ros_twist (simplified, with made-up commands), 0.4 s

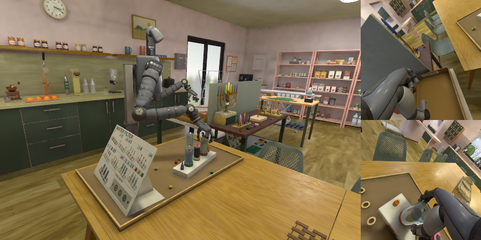R 389 -422 908, -1 0 -100, 90 -44 -1, 58, tips 15 10 124, 24 83 126, 6 83 125, -10 40 66, -21 39 59. L 460 320 1018, 0 0 -100, -86 51 0, 28, tips 16 -17 107, 16 -77 108, 6 -44 74, -10 -40 66, -21 -39 59. Base. Camera 55 -1550 1361, 14 95 -27, 99 -14 3

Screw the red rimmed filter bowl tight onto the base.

right_twist: {linear: {x: -0.002, y: 0.003, z: -0.001}, angular: {x: 0.00, y: 0.01, z: 1.73}}
right_gripper: {position: 0.058}
right_thumb: {thumb_x: 0.000, thumb_y: 0.000, thumb_z: 0.000}
right_index: {index_x: 0.000, index_y: 0.000, index_z: 0.000}
right_middle: {middle_x: 0.000, middle_y: 0.000, middle_z: 0.000}
right_ring: {ring_x: 0.000, ring_y: 0.000, ring_z: 0.000}
right_little: {little_x: 0.000, little_y: 0.000, little_z: 0.000}
left_twist: {linear: {x: 0.000, y: 0.000, z: 0.000}, angular: {x: 0.00, y: 0.00, z: 0.00}}
left_gripper: {position: 0.028}
left_thumb: {thumb_x: 0.000, thumb_y: 0.000, thumb_z: 0.000}
left_index: {index_x: 0.000, index_y: 0.000, index_z: 0.000}
left_middle: {middle_x: 0.000, middle_y: 0.000, middle_z: 0.000}
left_ring: {ring_x: 0.000, ring_y: 0.000, ring_z: 0.000}
left_little: {little_x: 0.000, little_y: 0.000, little_z: 0.000}
cmd_vel: {linear: {x: 0.000, y: 0.000}, angular: {z: 0.000}}
